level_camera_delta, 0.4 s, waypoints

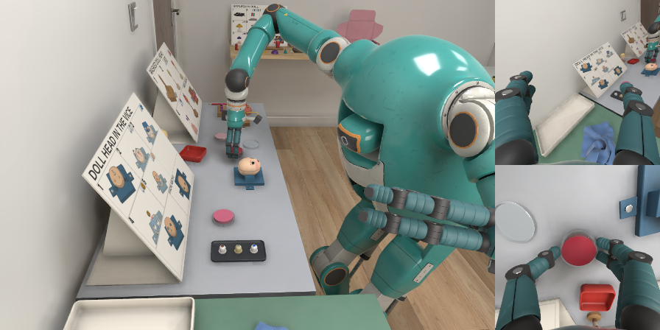R -22 569 1093, -1 100 0, -15 0 -99, 52, tips 0 -34 146, 12 35 147, -12 35 147. L 165 228 329, -84 7 54, 51 41 75, 126, tips 0 75 145, 12 -74 147, -12 -74 147. Base. Camera 1346, 2 50 87, 100 -3 0

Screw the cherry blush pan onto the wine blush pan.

R500498500500501500504t500497500i500503500m500503500 L500500500500500500500 B500500500
